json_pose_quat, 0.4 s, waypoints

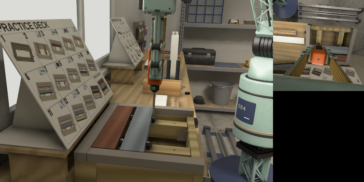R 818 311 234, 0 0 -100, 54 84 0, 41. Base. Camera 1155 1000 388, -35 -89 -28, -93 36 3
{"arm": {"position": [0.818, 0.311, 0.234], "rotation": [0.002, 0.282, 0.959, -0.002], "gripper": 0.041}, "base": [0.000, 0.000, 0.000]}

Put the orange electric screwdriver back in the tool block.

{"arm": {"position": [0.814, 0.305, 0.256], "rotation": [0.002, 0.279, 0.960, 0.003], "gripper": 0.032}}
